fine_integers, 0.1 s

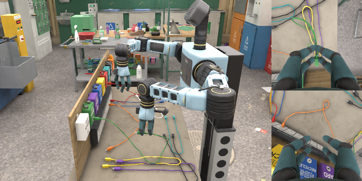R 455 -76 1111, 2 0 -100, -42 91 -1, 30, tips 19 -23 131, 19 23 131, -19 24 131, -19 -23 131. L 364 288 1046, 1 -1 -100, 30 95 -1, 0, tips 18 2 130, 19 -7 131, -19 -11 131, -19 10 131. Base. Camera 486 1208 1657, -7 -91 -40, -100 9 -1
45491,-7578,111100,-6708,30472,-8,2985,1854,-2288,13100,1857,2317,13101,-1857,2360,13098,-1857,-2308,13067,36408,28827,104574,4719,30893,-145,0,1828,188,13017,1857,-727,13118,-1857,-1123,13085,-1857,1041,13062,0,0,0

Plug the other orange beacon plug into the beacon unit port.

45474,-7665,111104,-6706,30461,30,2982,1854,-2307,13104,1857,2275,13158,-1857,2326,13090,-1857,-2308,13055,36390,28745,104607,4723,30894,-101,22,1911,-3277,9953,1857,4082,7918,-1857,3687,8208,-1857,-3686,8198,263,4154,216
